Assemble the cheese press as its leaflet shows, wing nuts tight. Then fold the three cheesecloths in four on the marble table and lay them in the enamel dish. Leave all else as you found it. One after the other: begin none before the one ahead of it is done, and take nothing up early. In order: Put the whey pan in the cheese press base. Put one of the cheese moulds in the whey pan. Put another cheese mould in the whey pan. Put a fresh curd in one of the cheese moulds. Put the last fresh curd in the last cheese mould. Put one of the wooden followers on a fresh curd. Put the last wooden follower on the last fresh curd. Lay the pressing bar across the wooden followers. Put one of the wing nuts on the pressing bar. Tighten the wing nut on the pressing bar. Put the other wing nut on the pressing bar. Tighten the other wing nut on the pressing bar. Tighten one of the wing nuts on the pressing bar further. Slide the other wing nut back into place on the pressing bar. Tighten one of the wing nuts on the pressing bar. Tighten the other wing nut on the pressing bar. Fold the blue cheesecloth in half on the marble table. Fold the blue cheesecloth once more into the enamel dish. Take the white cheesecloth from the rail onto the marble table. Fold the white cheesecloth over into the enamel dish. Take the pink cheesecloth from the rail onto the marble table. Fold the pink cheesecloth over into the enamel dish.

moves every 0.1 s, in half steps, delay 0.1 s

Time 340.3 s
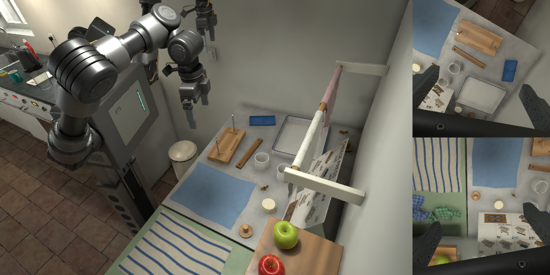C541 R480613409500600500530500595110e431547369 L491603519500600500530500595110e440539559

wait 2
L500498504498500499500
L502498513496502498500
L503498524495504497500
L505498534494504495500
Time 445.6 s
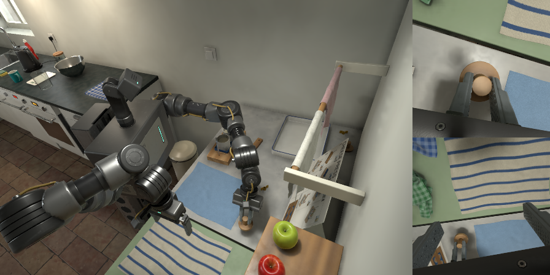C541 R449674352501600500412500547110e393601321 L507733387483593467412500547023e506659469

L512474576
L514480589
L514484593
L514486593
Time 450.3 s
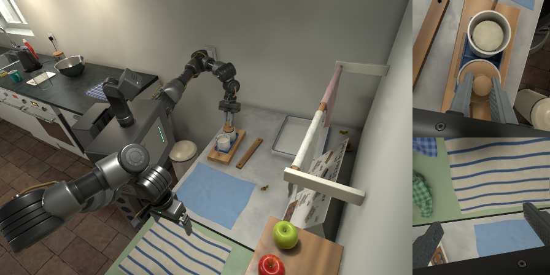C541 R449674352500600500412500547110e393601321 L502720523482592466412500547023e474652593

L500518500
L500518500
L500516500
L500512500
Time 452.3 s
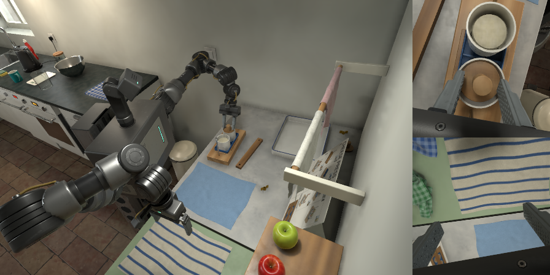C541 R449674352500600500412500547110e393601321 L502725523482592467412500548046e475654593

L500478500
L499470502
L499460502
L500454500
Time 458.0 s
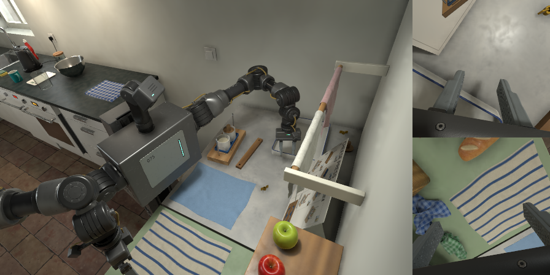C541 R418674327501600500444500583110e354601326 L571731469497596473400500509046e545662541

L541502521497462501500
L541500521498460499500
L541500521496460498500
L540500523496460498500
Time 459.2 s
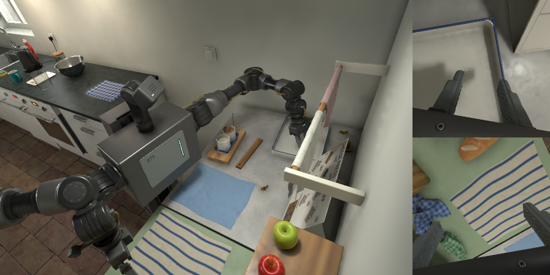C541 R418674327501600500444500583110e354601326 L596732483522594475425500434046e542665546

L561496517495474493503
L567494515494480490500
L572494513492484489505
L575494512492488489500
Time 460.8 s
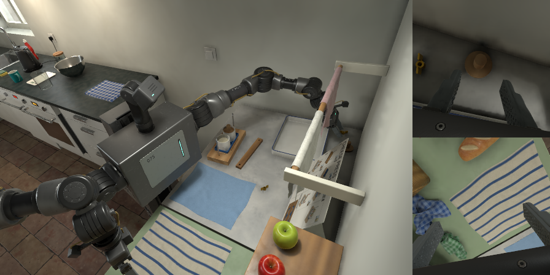C541 R418674327501600500444500583110e354601326 L644728491551582474454500411054e551661532

hold
L503504499
L506510497
L513520493
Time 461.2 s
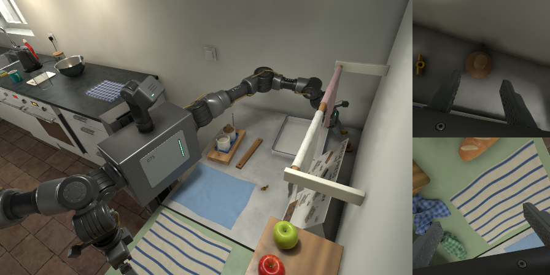C541 R418674327501600500444500583110e354601326 L644729491551582474454500411054e552661532

L519528490
L523536490
L526540489
L527542487
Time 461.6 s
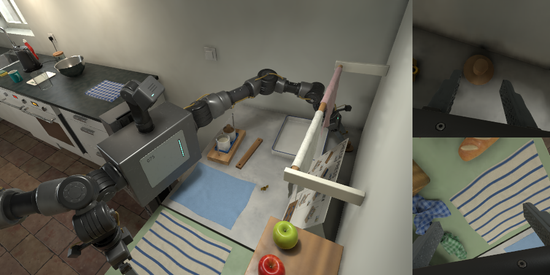C541 R418674327501600500444500583110e354601326 L648735489551582474454500411054e554662527

L528540485498502499500
L525538486
L522532489
L515522492
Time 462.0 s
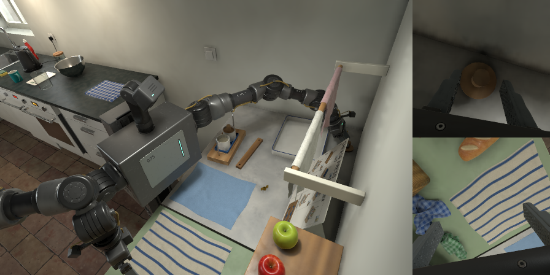C541 R418674327501600500444500583110e354601326 L654744486551582473453499411054e559666517

L509514496
hold
L502502501
hold
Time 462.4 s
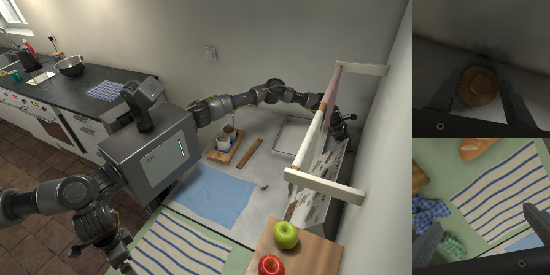C541 R418674327501600500444500583110e354601326 L655746486551582473454500411054e560668514

hold
hold
L500500500500500500491
hold
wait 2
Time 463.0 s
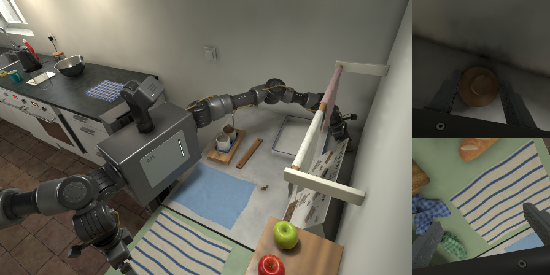C541 R418674327501600500444500583110e354601326 L655746486551582473454500411045e560668514

L498498499500500500491
hold
hold
hold
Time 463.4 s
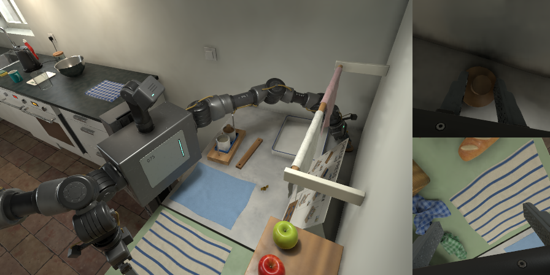C541 R418674327501600500444500583110e354601326 L655746486551582473454500411036e560668514

L500500500500500500490
hold
L500500500
hold
L500500500500500500496
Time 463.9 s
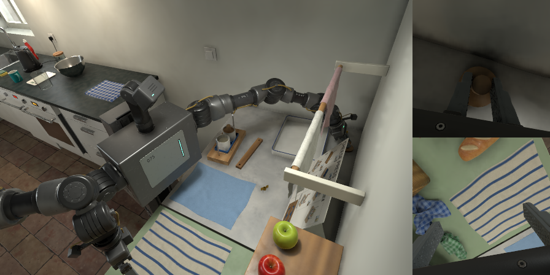C541 R418674327501600500444500583110e354601326 L655746486551582473454500411026e560668514

hold
L500500500500500500495
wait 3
L500494500
L500486500
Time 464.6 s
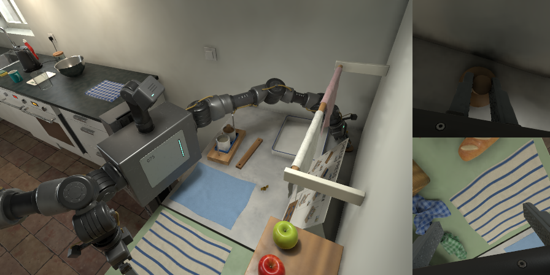C541 R418674327501600500444500583110e354601326 L655746486551582473454500411023e560668514

L500472500500498500500
L499460502
L495450502503500499500
L486450501
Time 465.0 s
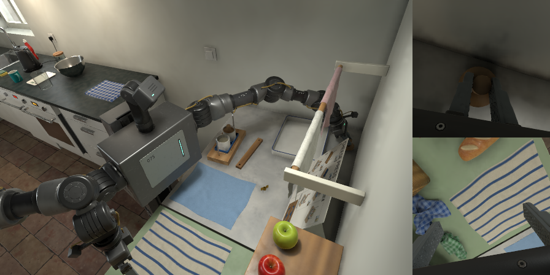C541 R418674327500600500444500583110e354601326 L655741486551582473454499411023e560665515

L469456504500504500500
L450466505499508502500
L427476509499512502500
L413484511500514500500
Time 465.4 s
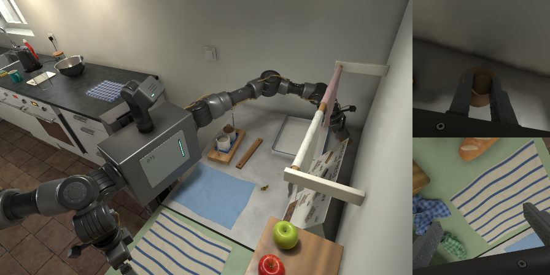C541 R418674327500600500444500583110e354601326 L648732487550582472451500413023e554661528

L405490513500516500500
L402492510499518502500
L404492506499520502500
L409490502499524502500
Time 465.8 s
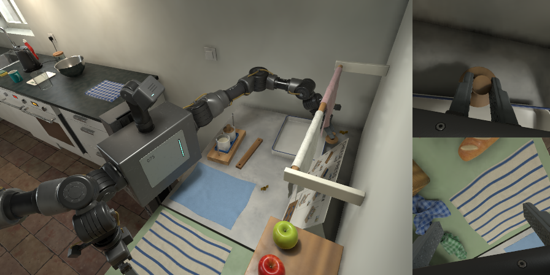C541 R418674327501600500444500583110e354601326 L631730489548582468443501418023e545664542

L413490497499530502500
L415490494499536502500
L414492491499538502500
L415490489500540500500
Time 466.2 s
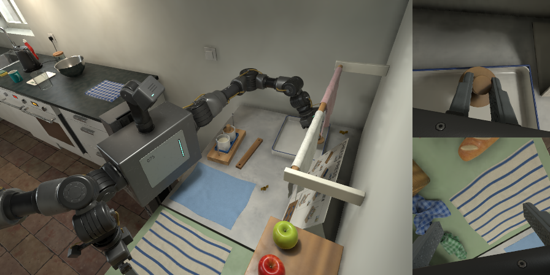C541 R418674327500600500444500583110e354601326 L612727489539582458426501433023e533670554

L418490488500540500500e469520524
L418490488499540502500e471520521
L415490489499540502500e475518518
L414490491499540502500e475510518
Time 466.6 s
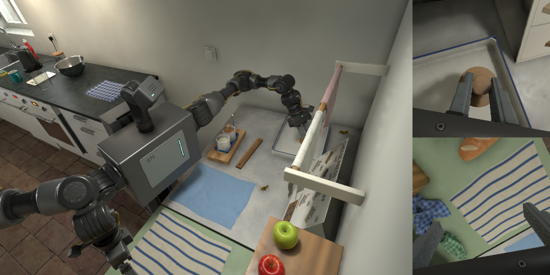C541 R418674327501600500444500583110e354601326 L597726487529582450413501451023e529673558

L416490492499540502500e478506516
L419492491501540503500e482494513
L425492492501536503500e485486512
L434494492499532502500e485484512
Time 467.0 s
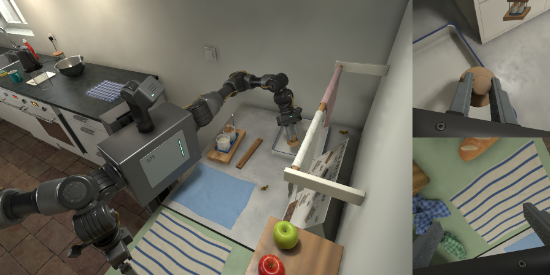C541 R418674327501600500444500583110e354600326 L578724485512582444402501480023e523674562

L451494494499524502500e491484509
L470496498499516502500e493486505
L485498499
hold
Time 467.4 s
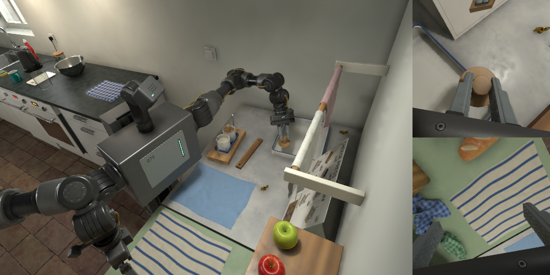C541 R418674327501600500444500583110e354601326 L570723484503582443400500495023e521672563

hold
hold
L501498498
L501500494 B500500501
R503500499 B500500503
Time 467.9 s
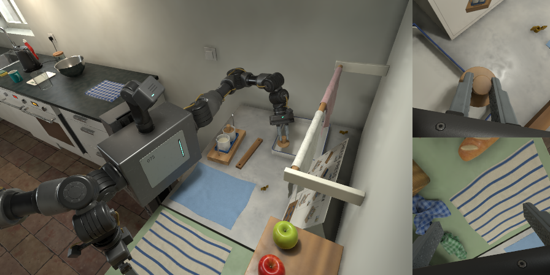C541 R418674327501600500444500583110e354601326 L570723484503582443400500495023e521671563

R506500501500498500500 L500500496500502500500 B500500506
R509500500 L502498496 B500500508
R509500500500498500500 L502500492500502500500 B500500510
R509500500500498500500 L503500486500502500500 B500500512
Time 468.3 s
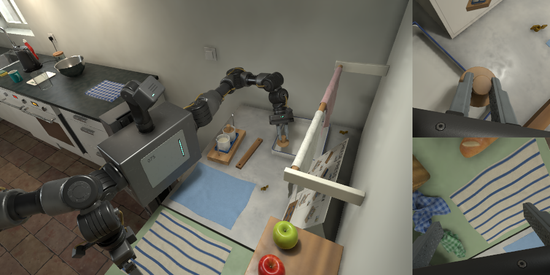C541 R422674328501600500441500581110e358600325 L569723486503582443400500494023e520671565

R508500502 L503500481500504500500 B500500513
R506500501500498500500 L506500476500504500500 B500500515
R506500501 L508500472500504500500 B500500516
R506500501 L507500470500506500500 B500500518
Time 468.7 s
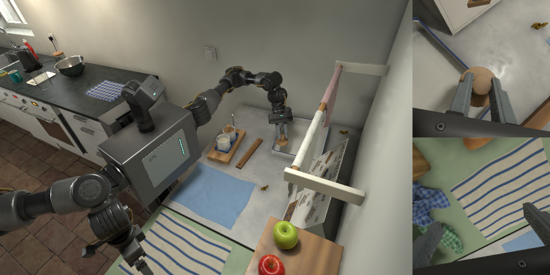C541 R428674328500600500437500577110e365600322 L569723488504582443400500492023e519670567

R506498501500498500500 L507498465500506500500 B500500519
R506500501 L508498463500506500500 B500500521
R506500501 L510498460499508497500 B500500522
R504500500 L511500458498508499500 B500500523
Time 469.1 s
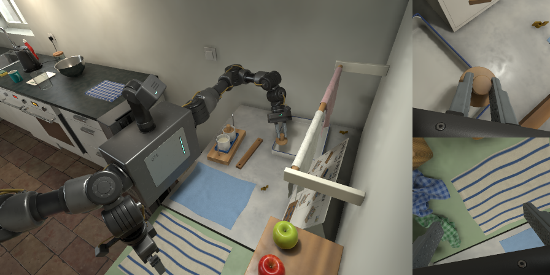C541 R436674330500600500432500573110e373600320 L568723489505582443400500491023e518668569

R504498500 L511500454500508500500 B500500524
R504500502500498500500 L510500451500508500500 B500500524
L512500447500510500500 B500500525
R502500501 L512500447500510500500 B500500525
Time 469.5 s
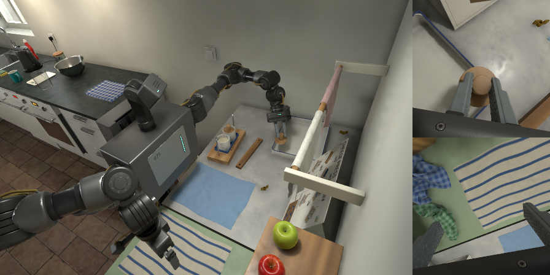C541 R445674332500600500426500568110e383599318 L568723491505582443400500491023e518666571

L513498446500510500500 B500500525
L513498446500510500500 B500500525
R500500500 L513498446500510500500 B500500526
L513500446500510500500 B500500526
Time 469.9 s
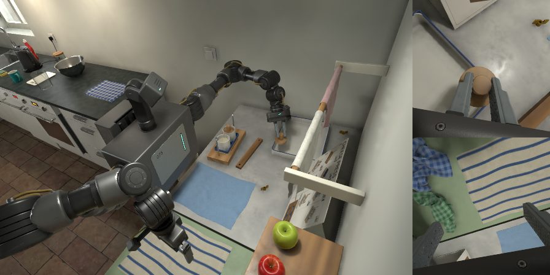C541 R454674335500600500421500562110e393599316 L568723491505582443400500491023e518664572

R502500501 L513500446500510500500 B500500526
R500500500 L513500446498510499500 B500500525
L515498445499510497500e538484461 B500500525
R496500498 L513500446501510498500 B500500523
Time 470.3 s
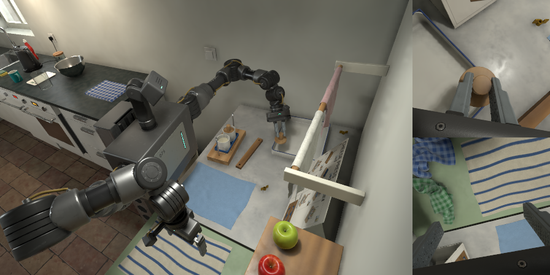C541 R462674338500600500418500557110e401599315 L568723491505582443400500490023e518663573

R496500498 L513498446500510500500 B500500522
L512500447500508500500 B500500522
R496500498 L513498450500508500500 B500500521
R496500498500502500500 L513498455500508500500 B500500519
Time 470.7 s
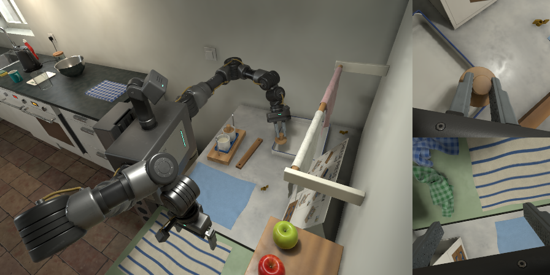C541 R468674341500600500414500551110e409599315 L568723491506582443400500490023e518660572

R495500497 L510500455500508500500 B500500518
R495500497 L509500457500508500500 B500500517
R495500497 L510500460500508500500 B500500515
R495500497500502500500 L511498463500508500500 B500500513
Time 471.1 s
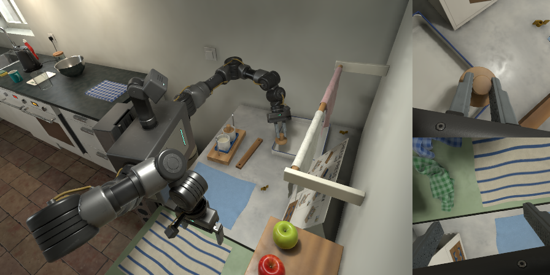C541 R473674343500600500412500548110e415600314 L568723490505582443400500491023e518659571

R493500496 L507498465500506500500 B500500512
R493498496500502500500 L507498470498504499500 B500500510
R493498496 L504500475498504499500 B500500508
R493500496500502500500 L505500478500504500500 B500500506
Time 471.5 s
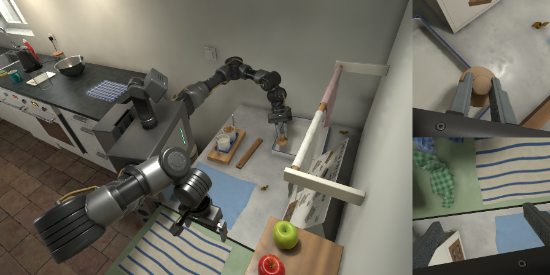C541 R475674345500600500411500546110e419600314 L569723488505582443400500492023e519659569

R493500496 L504500480500504500500 B500500504
R494500495500502500500 L504500484
R491500495500502500500 L502500488500502500500
R493500496 L502498492
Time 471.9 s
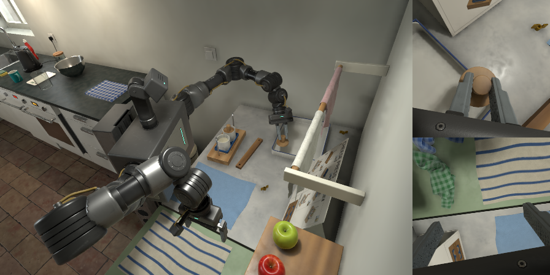C541 R475674344500600500411500546110e419600313 L569723486504582443400500493023e520658568

R495500497 L501498494
L502498496500502500500
L501500498
hold
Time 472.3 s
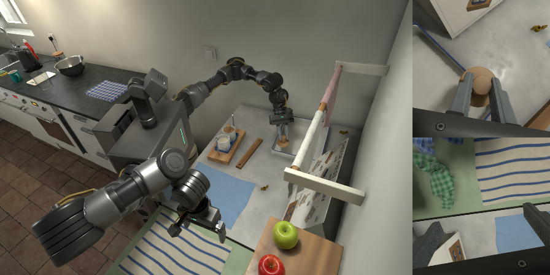C541 R474674344500600500412500547110e418601313 L569722485503582443400500494023e521658567

hold
hold
B499500500
B490500500
B475500500
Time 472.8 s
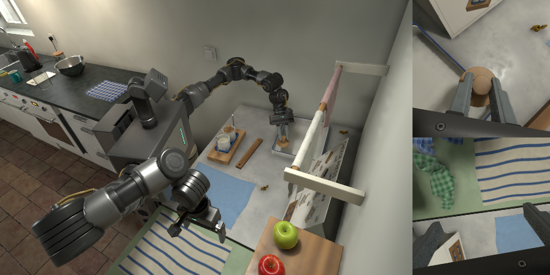C541 R473674344500600500412500547110e417601313 L569723485503582443400499495023e520658567

B459500501
B448500501
B443500501
B445500500
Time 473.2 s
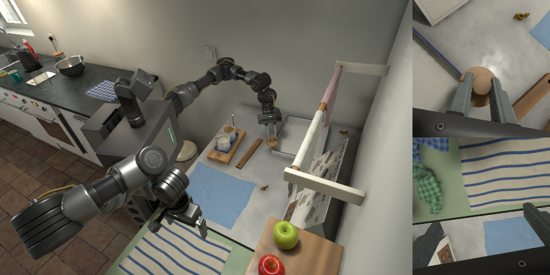C541 R454674350501600500411500547110e399601319 L549722491503582443400500494023e501658573

B452500500
B464500500
B481500500
hold
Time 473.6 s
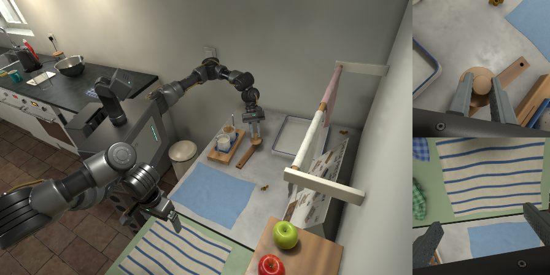C541 R439674355501600500411501547110e386601323 L535722496503582443400500494023e488658577

hold
hold
hold
hold
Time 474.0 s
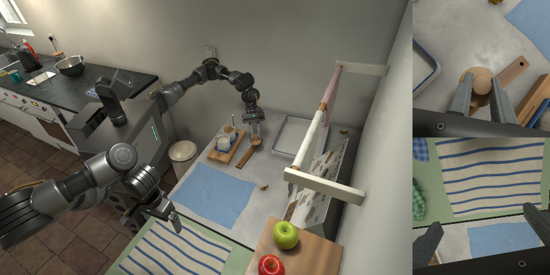C541 R441674354500600500411500547110e384601323 L536723495503582443400499495023e487658577

hold
hold
hold
hold
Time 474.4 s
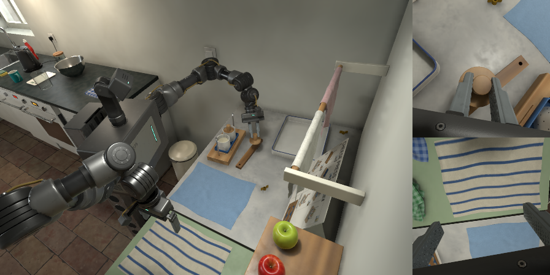C541 R440674354500600500411500547110e384601323 L535723495503582443400500494023e487658577

hold
L493496501500504500500
L487492500500508500500
L477486497500516500500
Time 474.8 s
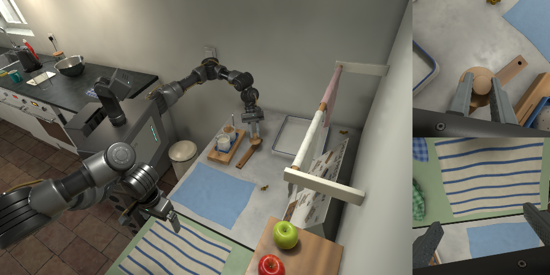C541 R440674354500600500411500547110e384601323 L534722495502582443400500497023e487658577

L463480497500524500500
L453474495500532500500
L447470497500536500500
L446470496500538500500
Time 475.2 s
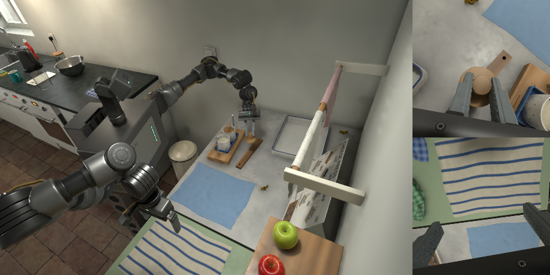C541 R440674354500600500411500547110e384601323 L526717495491582444401500517023e486655577

L446470496499536502500
L445472498499534502500
L444474502500532500500
L443480510500526500500
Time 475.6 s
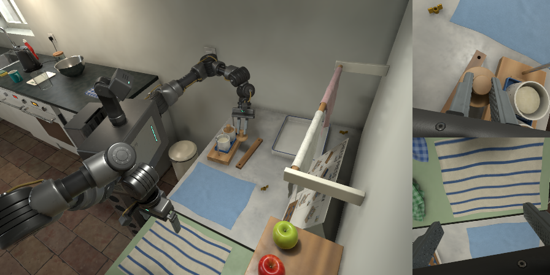C541 R440674354500600500411500547110e384601323 L515712494478582447408501540023e486652577

L439486517500518500500
L440494525499510502500
L439500529
L440502532
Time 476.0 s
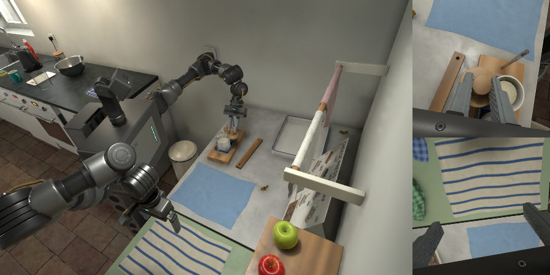C541 R440674354500600500411500547110e384601323 L503710499473582449412500547023e481653583

L444504529
L454510523e465506531
L466516518
L481520510
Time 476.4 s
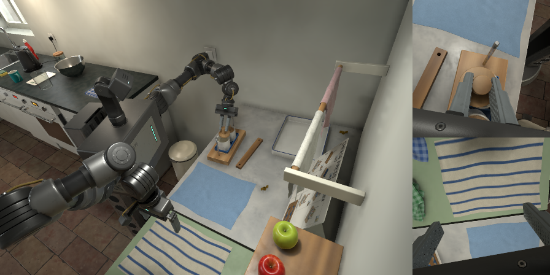C541 R440674354500600500411500547110e384601323 L494712504473582449412500547023e475654589

L491522504
L497518501
L500512500
hold
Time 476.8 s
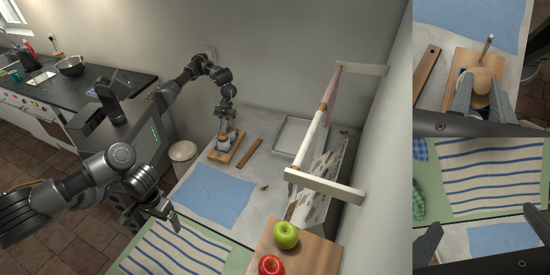C541 R440674354500600500411500547110e384601323 L492716504473582449412500548023e473656591

L500502500
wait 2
L500502500
L500504500
L500508500
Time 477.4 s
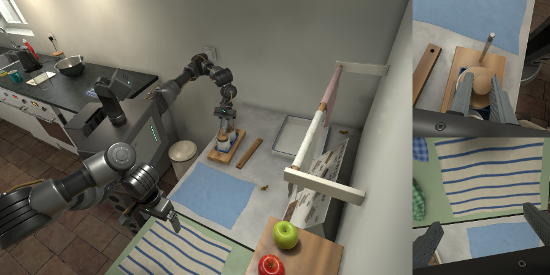C541 R440674354500600500411500547110e384601323 L492716504473582449412500548023e473656591

L500512500
L500516500
L500518500
L500518500501500498500
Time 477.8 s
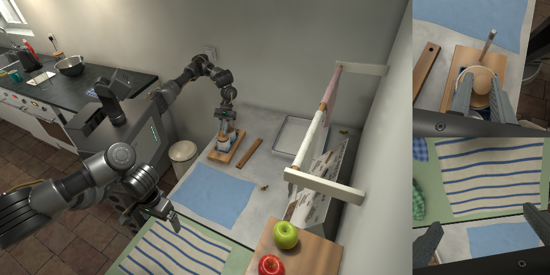C541 R440674354500600500411500547110e384601323 L492719505473582449412500548023e473657590

L499518502
L499516502
L500516500
L500512500
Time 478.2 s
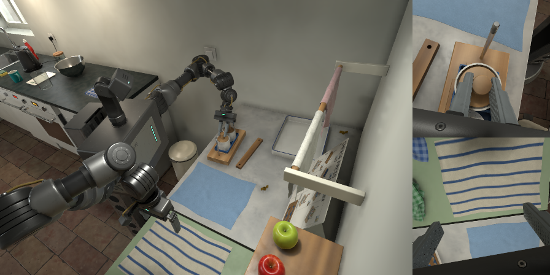C541 R440674354500600500411500547110e384601323 L492723505473582450412500548023e474659590

L500506500
L500502500
hold
hold
L500500500502500501524
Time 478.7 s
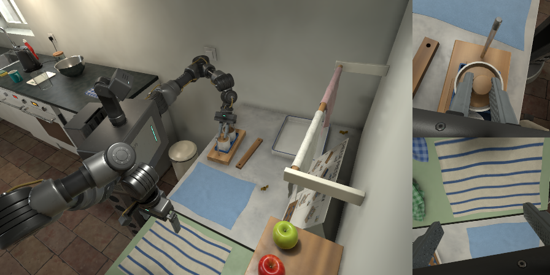C541 R440674354500600500411500547110e384601323 L492724505473582450412500548023e474659590

hold
hold
hold
hold
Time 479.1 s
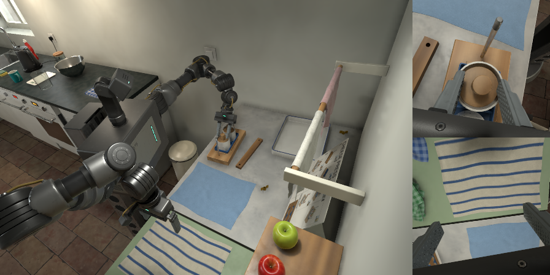C541 R440674354500600500411500547110e384601323 L492724505473582450412500548047e474659590

hold
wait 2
L500494500
L500486500
L500474500
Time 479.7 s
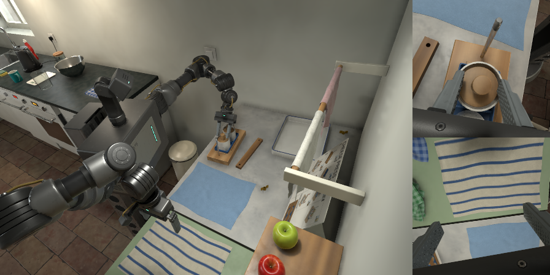C541 R440674354500600500411500547110e384601323 L492723505473582450412500548047e474658590

L500464500
L501458498504500497500
L500456496506500497500
L504460493511500492500
